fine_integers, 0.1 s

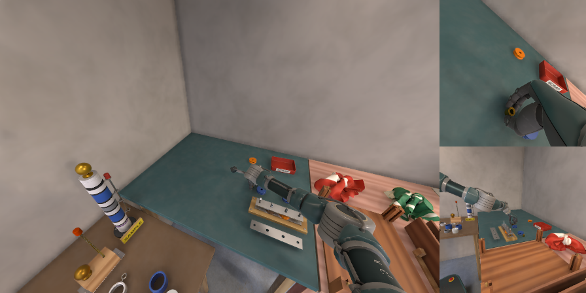R 693 -192 796, -1 0 -100, 91 -42 -1, 12, tips 15 33 124, 24 61 125, 6 60 125, -10 43 56, -22 42 51. Base. Camera 143 -5 1453, 82 -1 -57, -2 -100 0
69288,-19249,79566,-26406,-16938,123,1221,1529,3297,12427,2419,6070,12532,621,5966,12474,-1034,4311,5574,-2179,4151,5114,0,0,0

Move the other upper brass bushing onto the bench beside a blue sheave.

69303,-19334,79768,-26405,-16936,133,1570,1529,3097,12427,2419,6370,12532,621,6266,12474,-1055,4346,5545,-2129,4128,5165,-3,-5,-1
